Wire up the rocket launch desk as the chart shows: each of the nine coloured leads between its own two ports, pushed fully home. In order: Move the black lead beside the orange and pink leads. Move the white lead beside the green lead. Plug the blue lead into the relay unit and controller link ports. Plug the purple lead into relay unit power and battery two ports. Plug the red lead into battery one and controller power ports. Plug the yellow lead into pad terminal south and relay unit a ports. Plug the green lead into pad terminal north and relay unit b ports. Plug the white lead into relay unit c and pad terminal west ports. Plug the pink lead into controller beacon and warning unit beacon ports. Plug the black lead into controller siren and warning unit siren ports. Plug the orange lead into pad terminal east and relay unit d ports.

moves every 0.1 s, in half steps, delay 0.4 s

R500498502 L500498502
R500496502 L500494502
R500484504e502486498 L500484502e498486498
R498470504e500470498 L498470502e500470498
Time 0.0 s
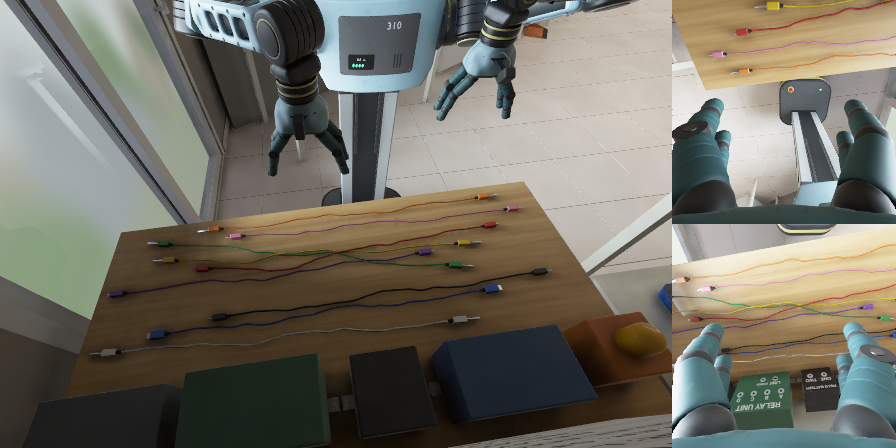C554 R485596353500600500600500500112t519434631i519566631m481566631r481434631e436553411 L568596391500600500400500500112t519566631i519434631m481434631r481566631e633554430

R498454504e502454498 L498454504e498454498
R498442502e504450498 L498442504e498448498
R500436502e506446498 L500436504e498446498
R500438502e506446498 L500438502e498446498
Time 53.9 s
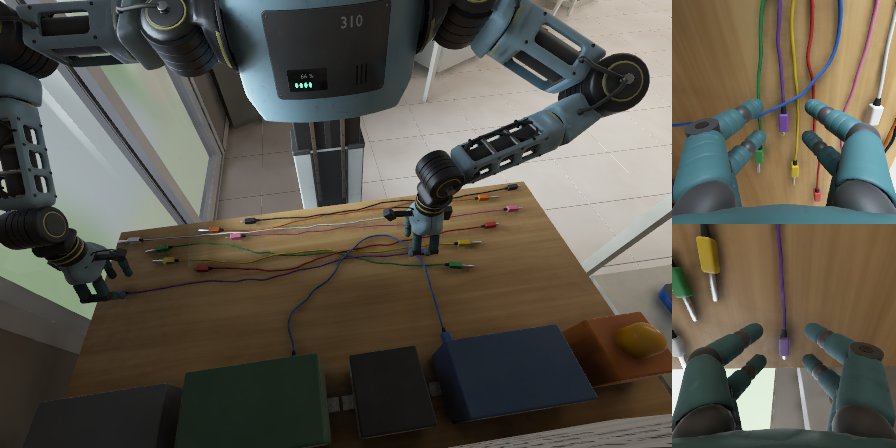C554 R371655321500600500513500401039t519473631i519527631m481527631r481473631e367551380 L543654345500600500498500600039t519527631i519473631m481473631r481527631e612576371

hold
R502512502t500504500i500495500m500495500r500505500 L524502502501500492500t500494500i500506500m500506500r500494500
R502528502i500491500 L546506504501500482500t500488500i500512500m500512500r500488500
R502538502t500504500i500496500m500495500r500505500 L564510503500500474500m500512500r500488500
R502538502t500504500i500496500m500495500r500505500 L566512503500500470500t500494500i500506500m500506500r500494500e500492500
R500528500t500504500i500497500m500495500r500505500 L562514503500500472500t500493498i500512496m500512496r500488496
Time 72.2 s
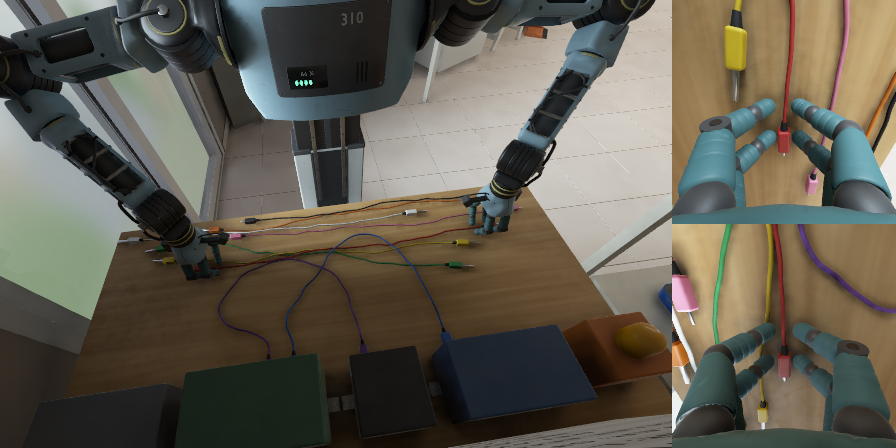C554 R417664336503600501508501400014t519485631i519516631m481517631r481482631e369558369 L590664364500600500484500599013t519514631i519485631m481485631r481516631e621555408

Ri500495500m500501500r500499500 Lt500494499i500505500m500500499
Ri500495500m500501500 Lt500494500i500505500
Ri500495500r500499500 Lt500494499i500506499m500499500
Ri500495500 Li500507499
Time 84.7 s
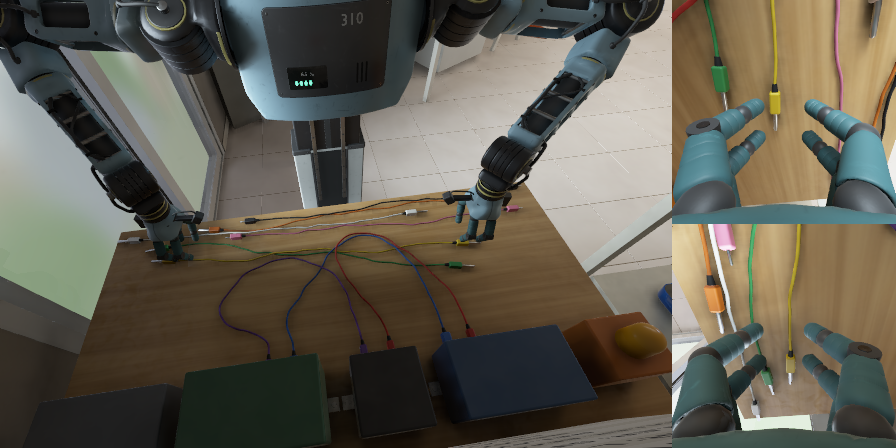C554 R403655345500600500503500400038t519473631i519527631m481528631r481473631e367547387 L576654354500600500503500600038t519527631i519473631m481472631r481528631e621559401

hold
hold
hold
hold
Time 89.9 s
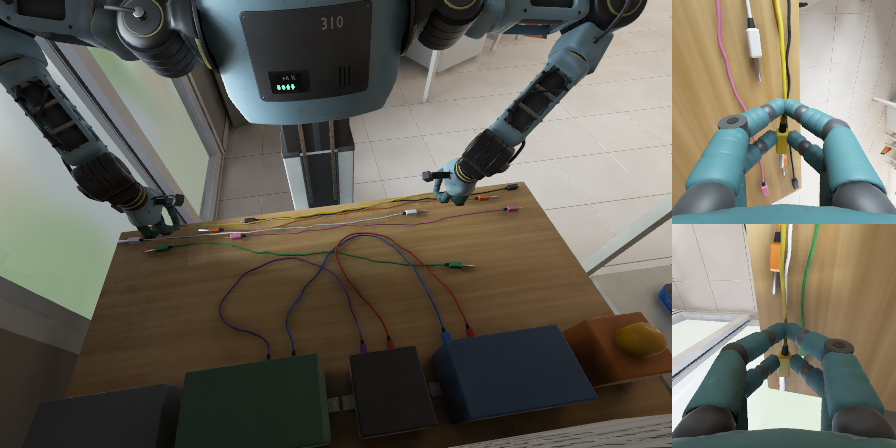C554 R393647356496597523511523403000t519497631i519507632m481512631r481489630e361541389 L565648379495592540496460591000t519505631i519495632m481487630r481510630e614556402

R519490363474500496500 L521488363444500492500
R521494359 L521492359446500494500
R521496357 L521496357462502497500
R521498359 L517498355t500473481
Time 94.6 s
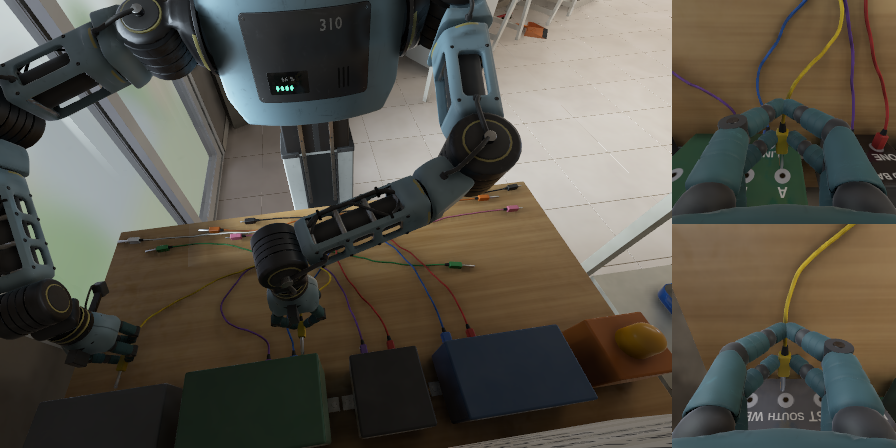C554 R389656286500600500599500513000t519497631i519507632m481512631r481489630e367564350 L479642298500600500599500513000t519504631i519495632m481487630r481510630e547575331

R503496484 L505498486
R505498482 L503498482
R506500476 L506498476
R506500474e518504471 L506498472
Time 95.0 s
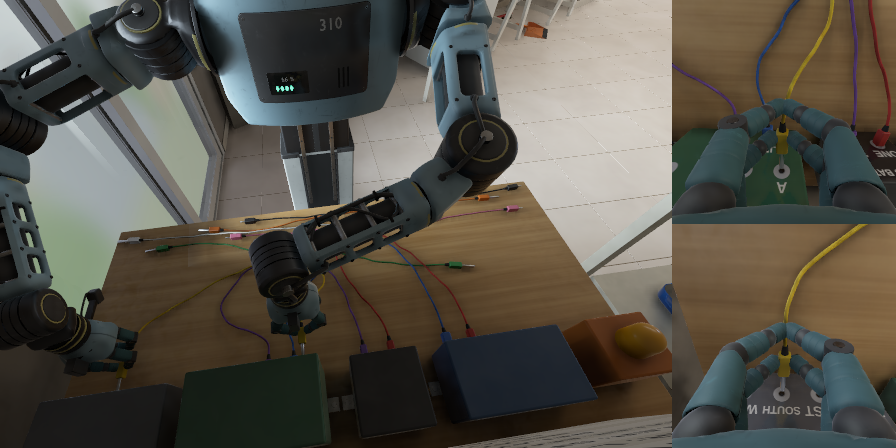C554 R390656282500600500598500520000t519497631i519507632m481512631r481489630e369565348 L479643295500600500599500515000t519504631i519495632m481487630r481510630e546575331

R506498472500500500500 L506498472
R506496468 L506500468
R506500468 L506502468
R507500466 L507502466
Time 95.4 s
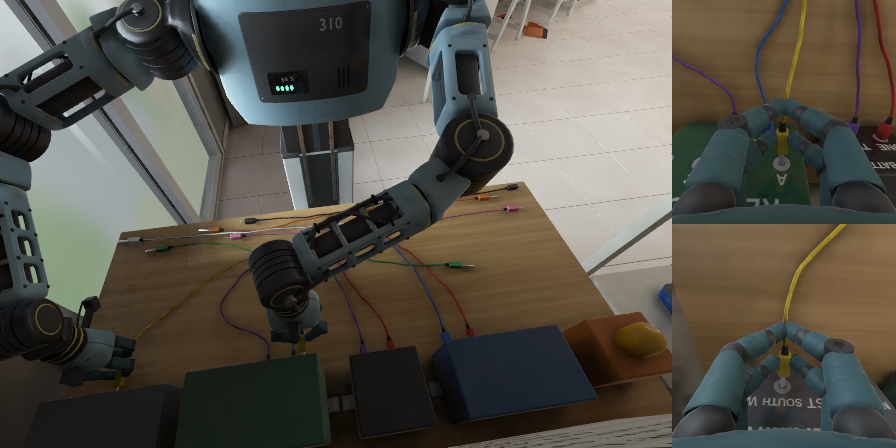C554 R390656279500600500598500520000t519497631i519507632m481512631r481489630e371566345 L479642292500600500599500515000t519504631i519495632m481487630r481510630e545574330

R507500464 L506502468
L506502476
hold
R503500492 L505502490
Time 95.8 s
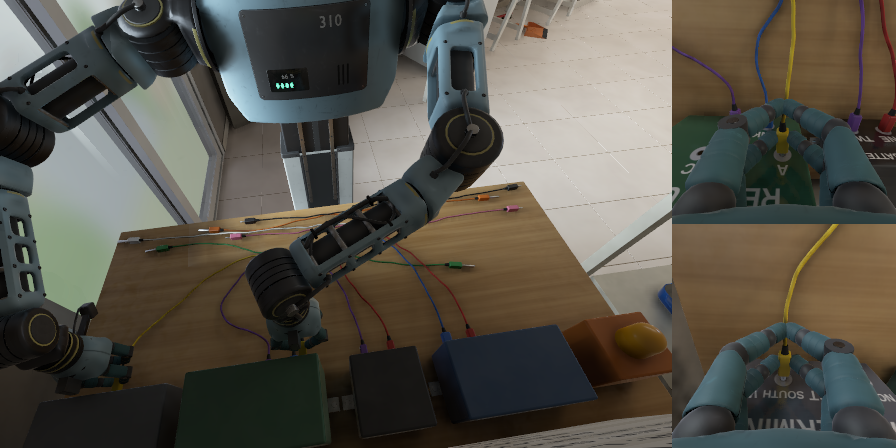C554 R390656276500600501598500520000t519497631i519507632m481512631r481489630e374567341 L480642288500600500599500515000t519504631i519495632m481487630r481510630e542574330

R502500500 L502502500e508494497
R502500502 L502502502
R502500502
hold
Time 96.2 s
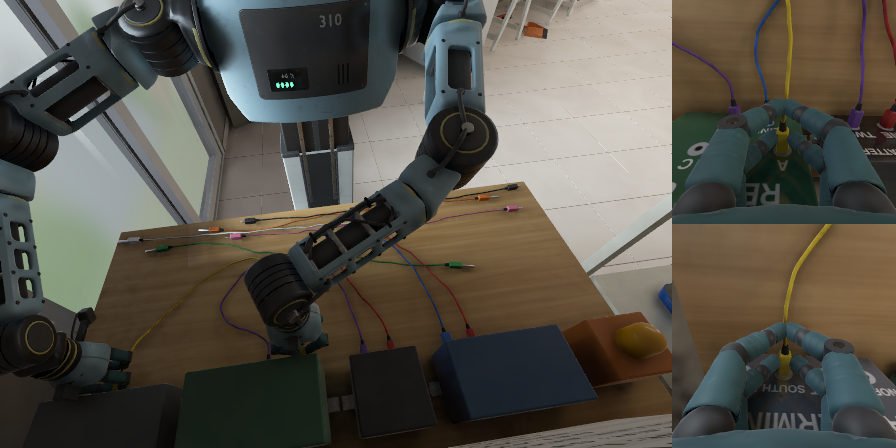C554 R391656274500600501598500520000t519497631i519507632m481512631r481489630e375568339 L480642286500600501599500515000t519504631i519495632m481487630r481510630e540574331

hold
Rt500526482i500461469m500463474r500536475 Lt500474482i500541466m500537475r500464474
R502500498t500516489i500472480m500473483r500526484 Lt500484489i500529479m500527484r500474484
Rt500494498i500498495m500495496r500504497 Lt500505498i500502494m500505496r500497496
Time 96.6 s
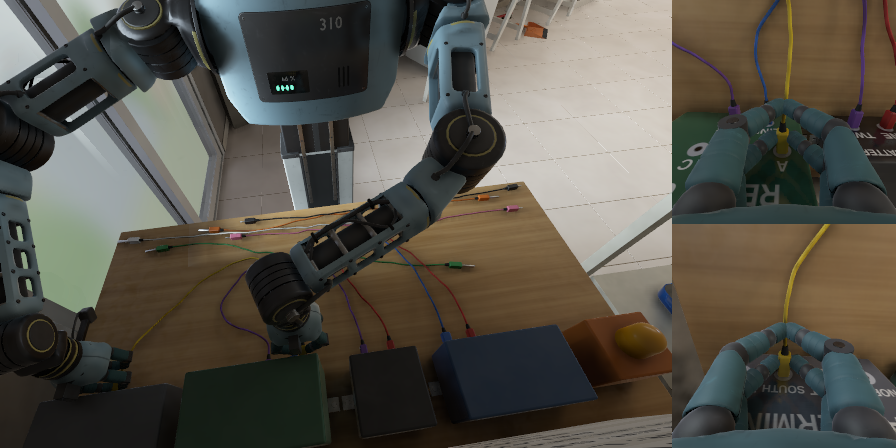C554 R391656274500600500598500520000t519497631i519507632m481512631r481489630e374567340 L480642287500600500599500516000t519504631i519495632m481487630r481510630e542573330

R502496500t500480500i500518499m500513500r500486501 L502498500t500518501i500480499m500488501r500515501
R501476510t499479501i500522500m500516501r500484501 L501478510t500520501i500477500m500485501r500518501
R498454528t500481501i500522501m500517501r500482501 L500454530t500517501m500484501r500519501
R493446568i500511501m500509501r500491501 L500446570500498500500m500492500r500509500
R488452605500506500500t500496500i500503500m500502500r500497500 L509454609500496500500m500498500r500502500
R490470630500526500500r500501500 L536476625502482500500t500501500e580500508
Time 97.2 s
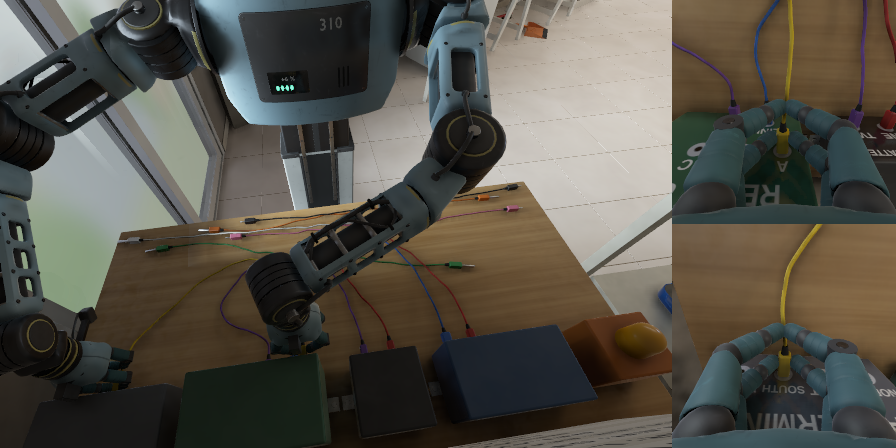C554 R391656274500600500598500520001t519491630i519508629m481514630r481486630e374567341 L480642287500600500599500515000t519510630i519494630m481485630r481513629e542573330

R493486634502548500500 L567498620502468500500
R500496622502564498500 L597514598504454500500
R503502609502570498500 L614522579504446500500
R504502599502572498500 L624524562504438498500
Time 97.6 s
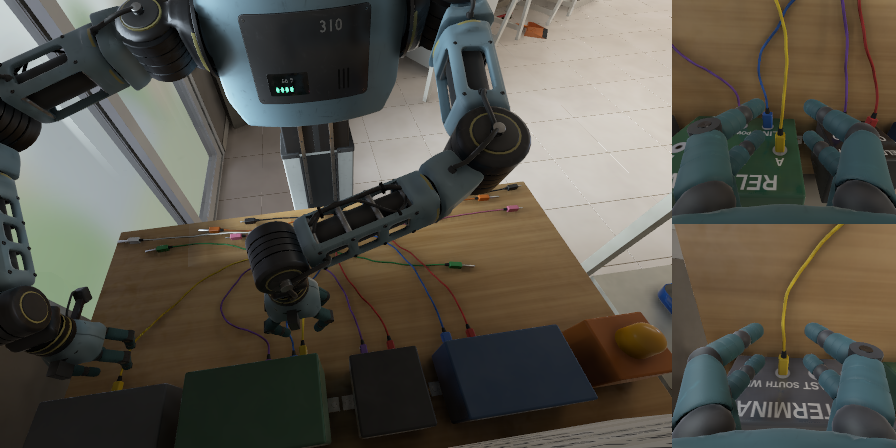C554 R389648283500600499598500519039t519473631i519528631m481528631r481471631e367562351 L480634296500600499599500517037t519527631i519473631m481472631r481529631e550571329

R503504593502572498500 L628524554502432498500
R501504588502574498500 L633524547502428498500
R501504584502572498500e498478552 L635524541502426498500e607494587
R502504580502572500500e500480552 L636526537502428498500e599486594
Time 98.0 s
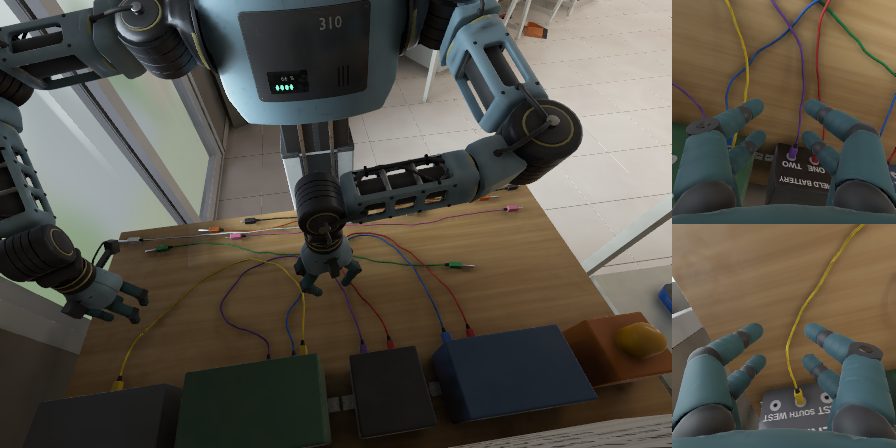C554 R389647305500600499599500485038t519473631i519527631m481527631r481472631e361555367 L495635314499600499592501540038t519527631i519473631m481473631r481527631e569573335

R502506580502572500500e502482550 L636526537502428498500
R499508584502572500500 L635530539502434500500
R499510588500572500500 L633534541502438500500
R497516594500568500500 L623542544500448498500
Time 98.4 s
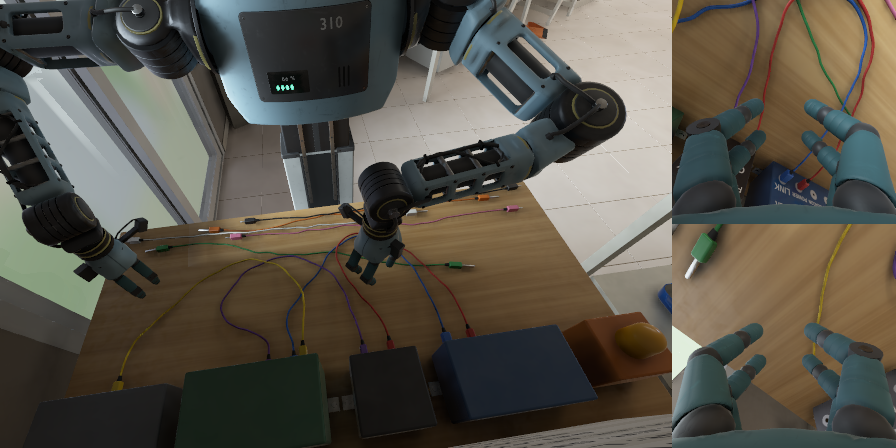C554 R389647321500600499582500442038t519473631i519527631m481527631r481472631e360549378 L518639322499600499566501575038t519527631i519473631m481473631r481527631e590574348

R494522596500560500500 L609546547500458498500
R494526582500540498500 L583546541500474498500
R495526562502520498500e504490522 L558538531
R497518536 L531524516500496498500
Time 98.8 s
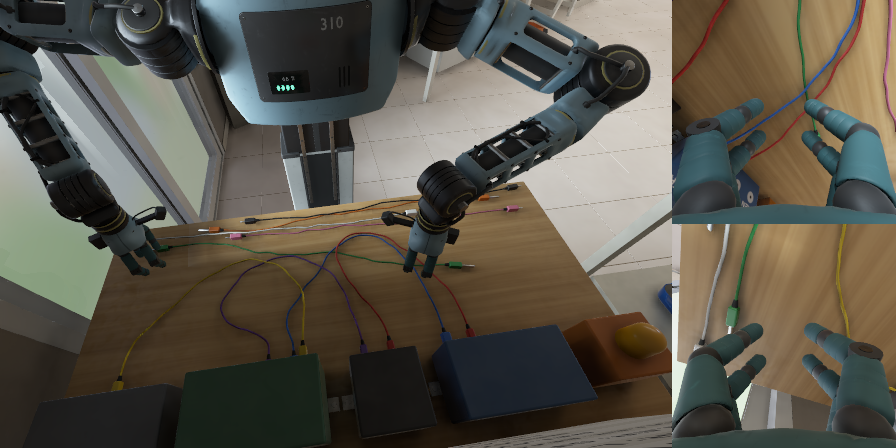C554 R389649336500600500548500412038t519473631i519527631m481527631r481473631e360545387 L543645329499600500529500596038t519527631i519473631m481473631r481527631e606570368

hold
R498502504500500500500
L500500502500500500500
R500498502
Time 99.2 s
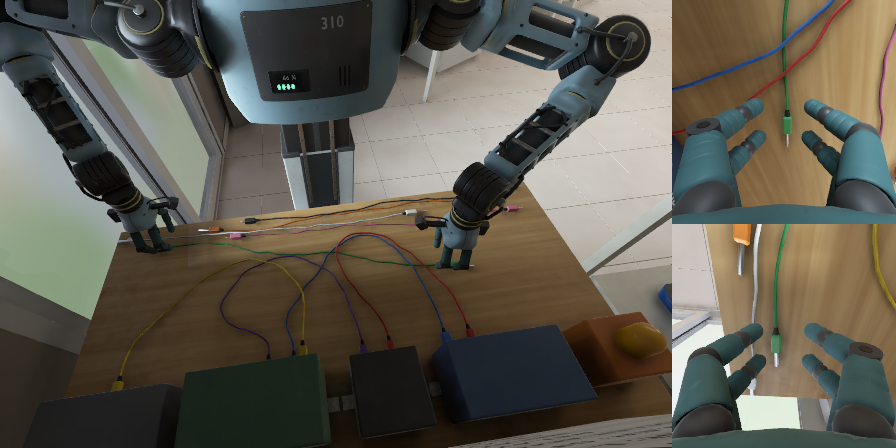C554 R388653351500600500521500402038t519473631i519527631m481527631r481473631e362541394 L559653336500600500510500600038t519527631i519473631m481473631r481527631e611567382

R502500502t500505500i500495500m500495500r500505500 L500502502t500495500i500506500m500505500r500496500
R502512500 L500512500
R500526500500502502500t500505500r500505500 L498526500m500505500r500496500
R500534500t500505500i500495500m500495500r500505500 L498534500t500495500i500506500m500505500r500496500
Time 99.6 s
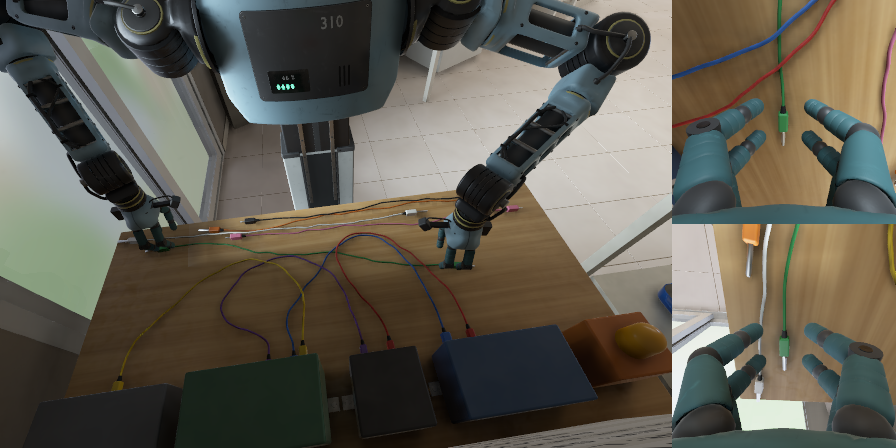C554 R388654353501600500521500402038t519473631i519527631m481527631r481473631e362541395 L561654336500600500509500600038t519527631i519473631m481473631r481527631e611567383

R500534500t500505500i500496500m500495500r500505500 L498534502i500506500m500505500r500496500
R500532500t500505500i500496500r500505500 L500530502t500496500m500505500r500496500
R500526502t500505500i500496500m500495500r500505500 L500526502t500496500i500506500m500505500r500496500
R502520502t500505500i500496500m500495500r500505500 L500520502t500496500i500506500m500505500r500496500
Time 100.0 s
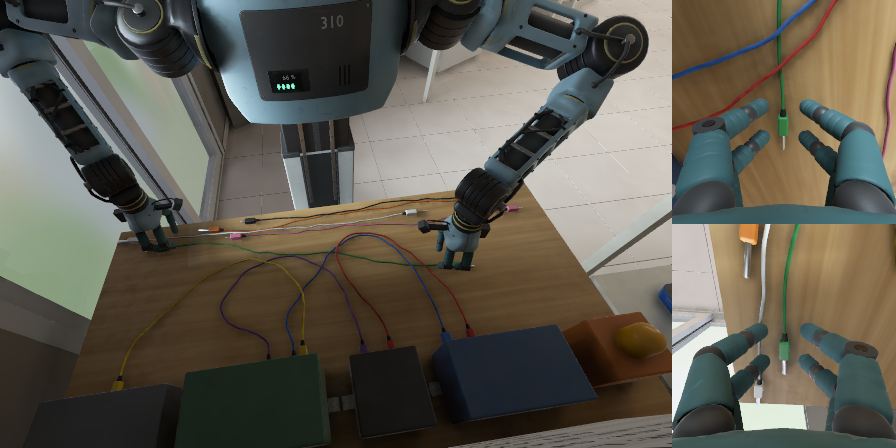C554 R388657353500600500520500402029t519478631i519523631m481523631r481477631e362542393 L560657336500600500509500600028t519522631i519478631m481477631r481523631e611568382

R502512502t500505500i500496500r500505500 L500514502t500496500i500506500m500505500r500496500
R502506502t500505500i500496500m500495500r500505500 Lt500496500i500506500m500505500r500496500
R500502502t500505500i500496500m500495500r500505500 Lt500496500i500506500m500505500r500496500
Rt500505500i500496500r500501500 Lt500496500i500506500m500505500r500496500
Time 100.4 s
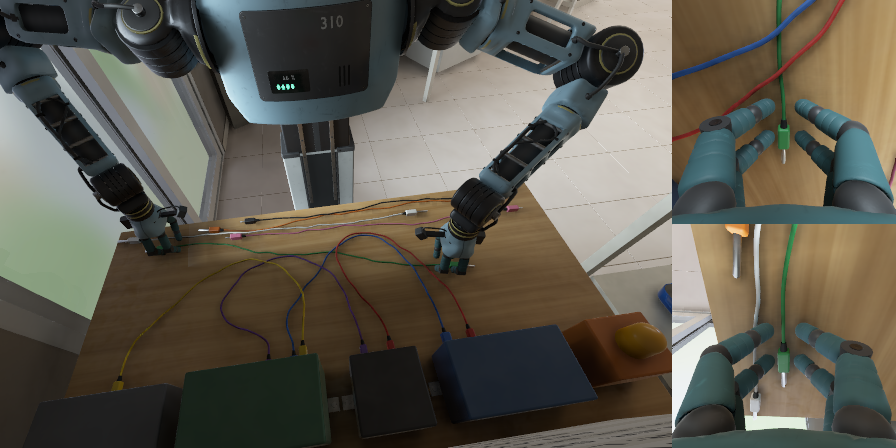C554 R388663352500600500520500402019t519483631i519519631m481518631r481482631e360546388 L560662336500600500509500600018t519518631i519484631m481482631r481520631e610570381

Rt500505500i500496500m500501500r500500499 L500500502500500498500t500496500i500506500m500500499r500501500
Rt500505500i500496500r500500499 Lt500496500i500506500m500499500r500501500
Rt500504500i500496500 Lt500496501i500506500
Rt500505500i500501500 Lt500495500
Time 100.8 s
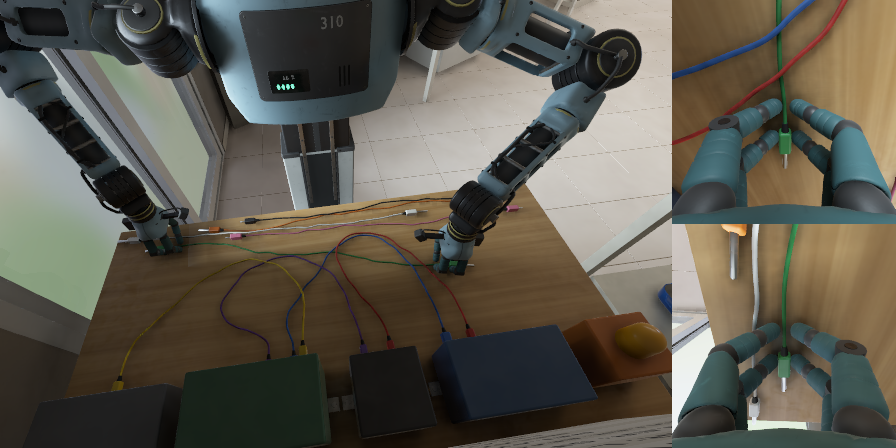C554 R388664352500600500520500402008t519490631i519514631m481514631r481487632e360547386 L560664336500600500509500600005t519512631i519491631m481487631r481515631e610571380

Rt500505500 Lt500494500i500505499
Rt500506497i500491496m500490496r500508497 Lt500492499
Rt500515491i500474487m500474488r500524489 L502504502500500500500t500491499
Rt500523484i500462475m500462476r500536477 L502504502t500488494i500518491m500514494r500486495
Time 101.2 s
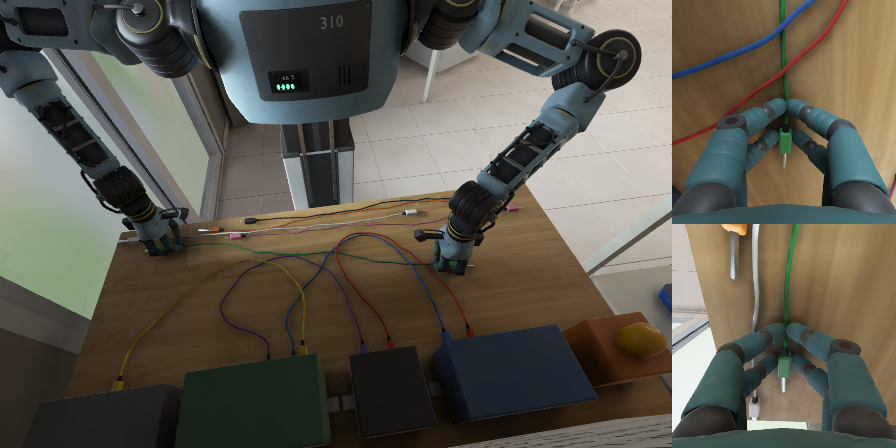C554 R388664352500600500520500402000t519495631i519510631m481515631r481486631e360547386 L560664336501600500509500600000t519510632i519495632m481487631r481517631e609571380

Rt500525482i500461471m500461473r500538474 Lt500478487i500533479m500530484r500471486
Lt500470479i500543464m500540472r500460474
Ri500463472 Li500543464r500461473
hold
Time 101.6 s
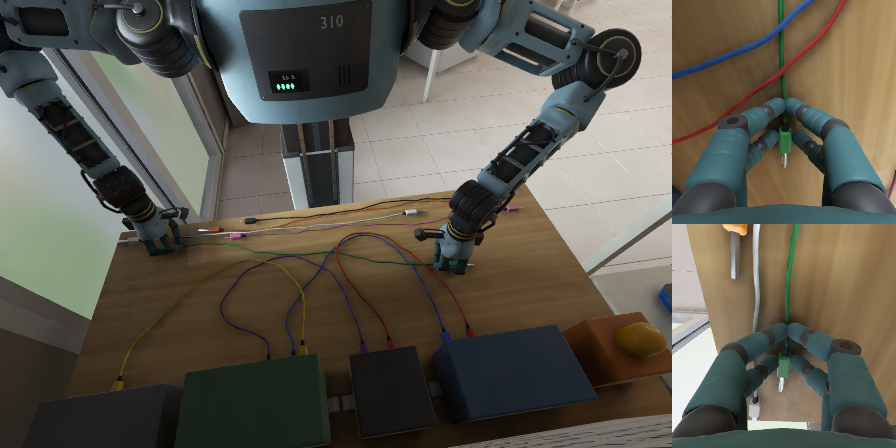C554 R388664353500600500520500402000t519497631i519510631m481513631r481488630e360547386 L560664336501600500509500600000t519508633i519494633m481487631r481516631e610571380

Lr500462474
hold
R500494502 L501496508
R500480502500498500500 L500476520500498500500
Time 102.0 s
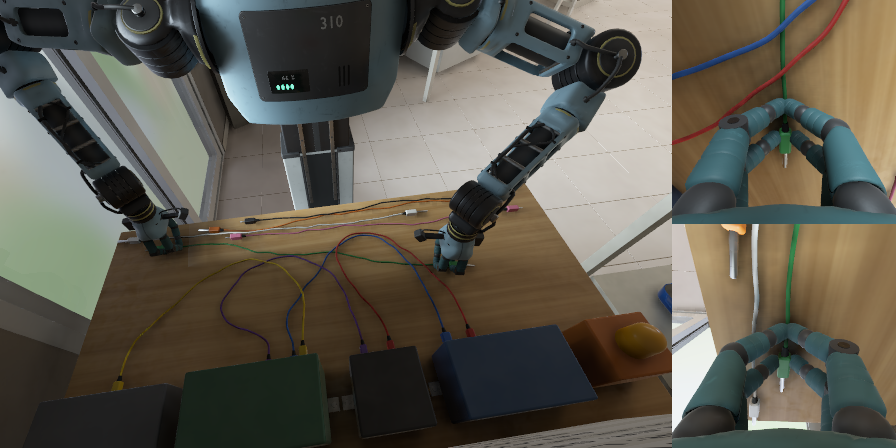C554 R388664352500600500520500402000t519498630i519508630m481512630r481489630e360547386 L560664336500600500509500600000t519505632i519496632m481490630r481513630e610571380

R498462502500494502500 L499460540500494500500
R494448504500488500500e511468543 L496454574500488500500
R490444503500482500500 L494460606506482500500
R490452503500478500500 L490472630522478502500
R492464497500476500500 L487480637540476503500
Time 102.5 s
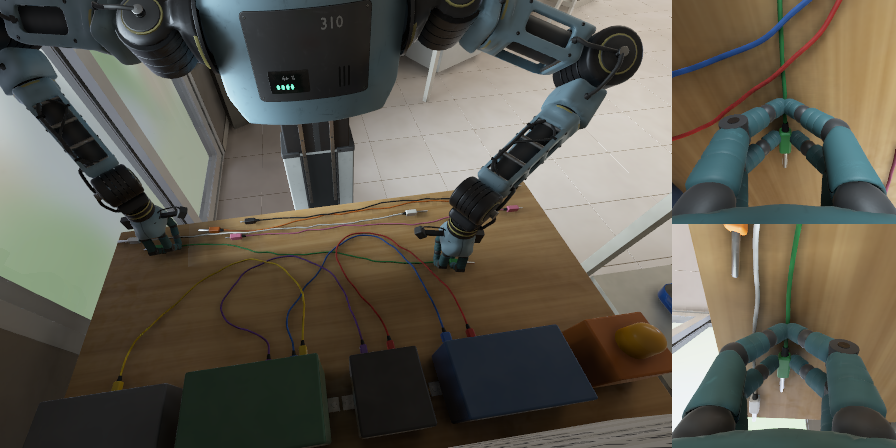C554 R388662352500600500521500402000t519498630i519508630m481512630r481489630e360546387 L560662338500600500508500600000t519505632i519496632m481490630r481513630e610570381

R497474484500474500500 L486480631556474502500
R501476466500474500500 L487474613560474503500
R506476448500476500500 L489464585556478500500
R511474435500480500500 L492456550544482499500
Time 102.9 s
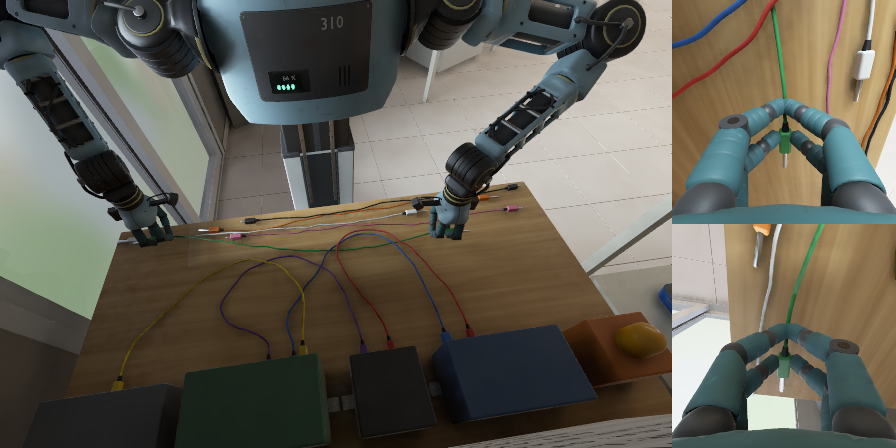C554 R386653353499600500531500405000t519498630i519508630m481512630r481489630e362540395 L559655357500600507497493600000t519505632i519496632m481490630r481513630e613564392

R514472421500486500500 L495452510526486498500
R515470411500490500500 L502454470508490497500
R516470405500496500500 L509458431488496497500
R514470403498502500500 L516462399472502496500
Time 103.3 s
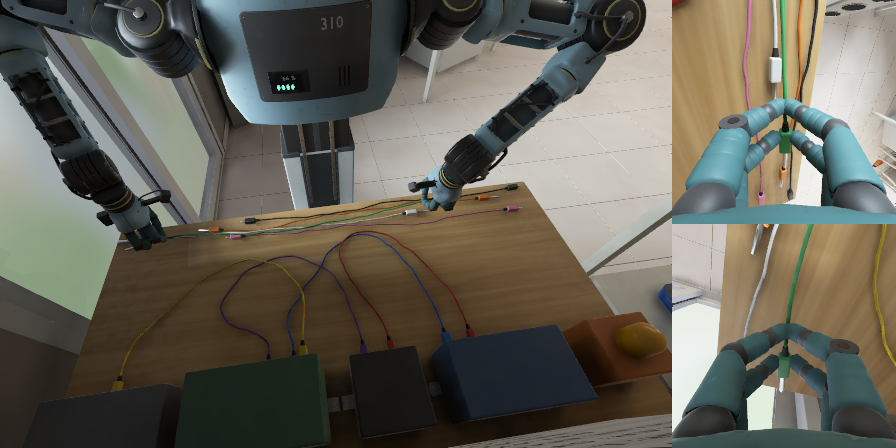C554 R386649346499600500546500411000t519498630i519508630m481512630r481489630e363538394 L557650377495592539483461591000t519505632i519496632m481490630r481513630e613562395

R512472403498506500500 L520468377456504497500
R512472405498508500500 L523472365446506494500
R514472405498508500500 L523476363442508493500
R519474411 L513480363448512494500e497500466
